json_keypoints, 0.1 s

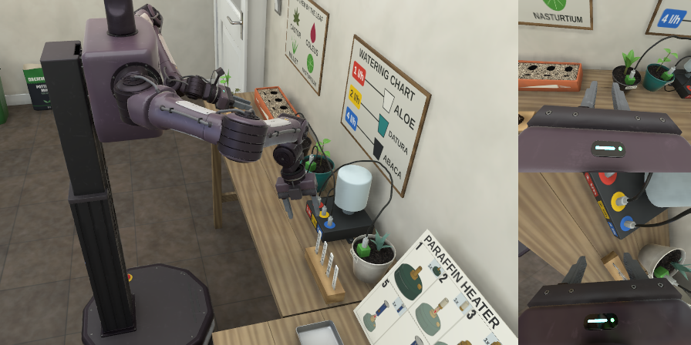R 502 -286 117, 25 -17 -95, 87 -40 30, 70. L 458 241 207, 92 -7 -39, -7 -100 0, 27. Base. Camera 81 -1251 1000, 23 78 -58, 97 -26 3
{"right": {"points": [472.1, -265.5, 231.1, 462.9, -268.6, 103.3, 540.8, -304.0, 130.1]}, "left": {"points": [348.2, 249.4, 253.9, 456.7, 217.7, 207.2, 460.1, 264.7, 207.1]}, "base": [0.0, 0.0, 0.000]}

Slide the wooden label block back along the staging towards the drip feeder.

{"right": {"points": [479.5, -259.7, 230.0, 459.8, -277.0, 104.6, 542.4, -303.6, 127.4]}, "left": {"points": [348.2, 249.3, 254.0, 456.6, 217.6, 207.2, 460.1, 264.6, 207.1]}}
